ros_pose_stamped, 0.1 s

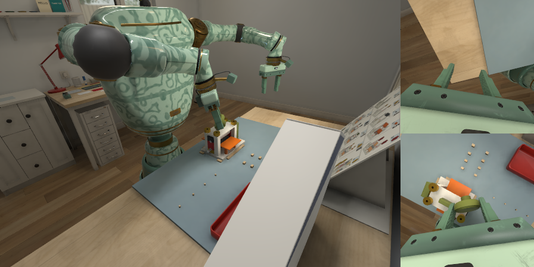R 379 5 162, 23 19 -96, 65 -76 1, 53. L 368 434 161, 0 1 -100, -50 -86 -1, 59. Base. Camera 738 -467 450, -61 63 -49, 74 67 -7
right_pose: {position: {x: 0.3785, y: 0.0052, z: 0.1622}, orientation: {x: -0.928, y: -0.342, z: -0.140, w: 0.049}}
right_gripper: {position: 0.0532}
left_pose: {position: {x: 0.3679, y: 0.4341, z: 0.1610}, orientation: {x: -0.965, y: 0.261, z: 0.003, w: 0.004}}
left_gripper: {position: 0.0593}
base: {forward: 0.0000, left: 0.0000, turn_left: 0.000}

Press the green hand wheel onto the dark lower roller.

right_pose: {position: {x: 0.3759, y: -0.0022, z: 0.1625}, orientation: {x: -0.909, y: -0.380, z: -0.158, w: 0.064}}
right_gripper: {position: 0.0434}
left_pose: {position: {x: 0.3679, y: 0.4342, z: 0.1609}, orientation: {x: -0.965, y: 0.262, z: 0.003, w: 0.005}}
base: {forward: 0.0002, left: 0.0002, turn_left: 0.000}
